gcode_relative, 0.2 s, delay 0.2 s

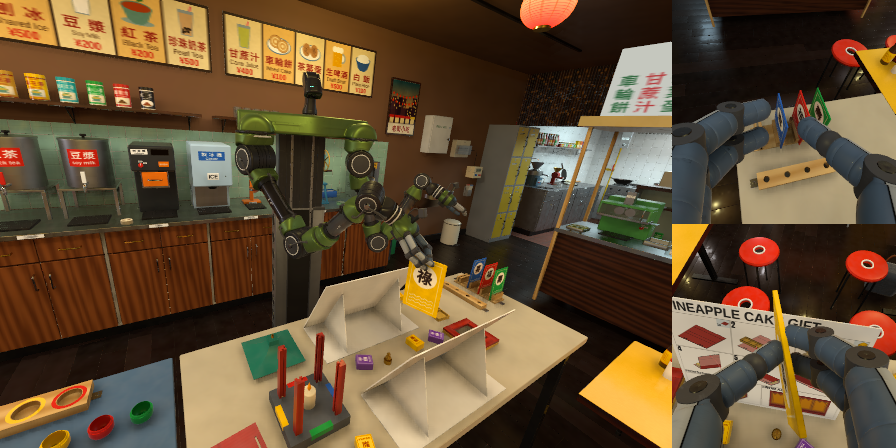R 686 170 408, 73 25 -63, 39 -92 9, 0, tips 0 -7 144, 12 7 146, -12 8 145. L 264 684 410, 9 82 -56, 99 -10 0, 20, tips 0 19 145, 12 -18 147, -12 -18 146. Base. Camera 1231 -315 722, -88 35 -31, 34 94 7

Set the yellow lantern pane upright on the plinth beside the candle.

T1 G91 G1 X0.0 Y0.0 Z0.0 A0.0 B0.0 C0.0 S0.4
M100 (base) 6.3 -34.4 -5.5
